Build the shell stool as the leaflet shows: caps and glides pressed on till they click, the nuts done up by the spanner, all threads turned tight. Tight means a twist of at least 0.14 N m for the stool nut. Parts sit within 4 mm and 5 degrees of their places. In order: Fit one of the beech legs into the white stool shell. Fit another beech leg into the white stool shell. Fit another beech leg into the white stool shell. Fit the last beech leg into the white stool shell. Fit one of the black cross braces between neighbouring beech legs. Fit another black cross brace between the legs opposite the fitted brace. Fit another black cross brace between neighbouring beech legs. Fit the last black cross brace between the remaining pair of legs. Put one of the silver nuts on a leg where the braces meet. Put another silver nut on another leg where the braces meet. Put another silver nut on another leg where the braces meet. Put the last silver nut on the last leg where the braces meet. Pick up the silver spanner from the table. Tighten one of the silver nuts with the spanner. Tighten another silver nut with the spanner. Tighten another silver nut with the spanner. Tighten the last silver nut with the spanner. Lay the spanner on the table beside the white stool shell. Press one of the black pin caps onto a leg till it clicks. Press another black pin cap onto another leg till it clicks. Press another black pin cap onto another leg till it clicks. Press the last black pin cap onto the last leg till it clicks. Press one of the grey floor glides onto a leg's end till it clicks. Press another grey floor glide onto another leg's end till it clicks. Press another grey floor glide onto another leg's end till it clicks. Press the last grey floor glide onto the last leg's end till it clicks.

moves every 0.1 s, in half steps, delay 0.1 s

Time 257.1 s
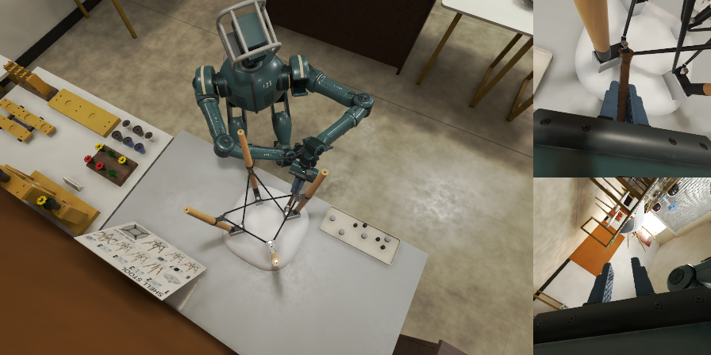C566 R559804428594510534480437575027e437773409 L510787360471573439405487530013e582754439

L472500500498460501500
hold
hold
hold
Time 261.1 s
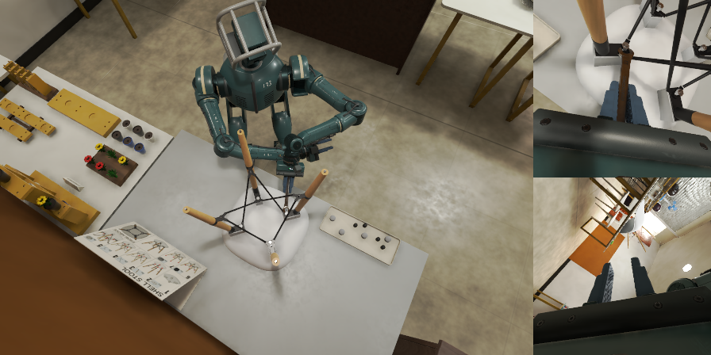C566 R559804428594510534480437575027e437773409 L503787360490573432401487502013e573754431

L474498494500466500500
L477500492500470500500
L484502493498476501500
L491502492498484501500
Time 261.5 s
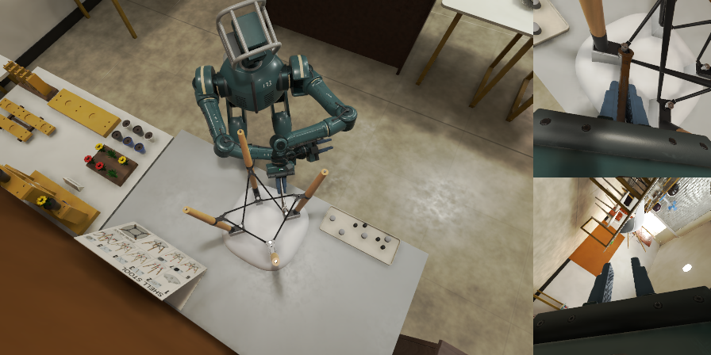C566 R559804428594510534480437575027e437773409 L498787359507573432403488477013e562752424

L500502493
L510500497500508500500
L519500501500520500500
L527500503500534500500
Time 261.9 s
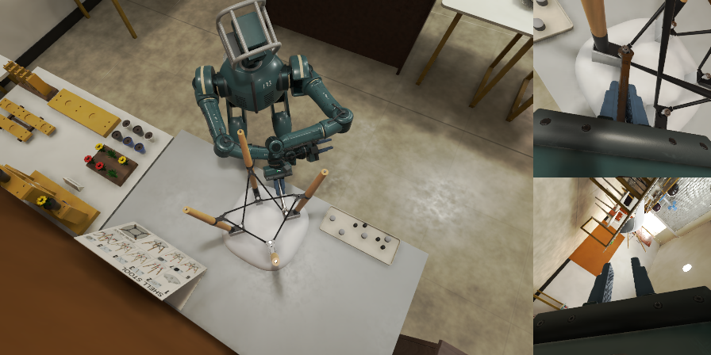C566 R559804428594510534480437575027e437773409 L499787357507573432403487477013e565753426

L534500503500544500500
L539498500502550499500
L537498497502550499500e556506549
L537498492499550498500e546506545
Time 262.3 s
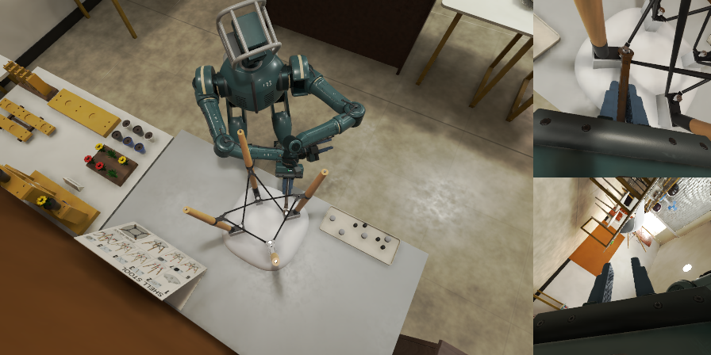C566 R559804428594510534480437575027e437773409 L506787358481573435402486513013e579756436

L537498488499552498500e534512536
L535500485499552498500e520512523
L533502481496552498500
L530504480496550498500
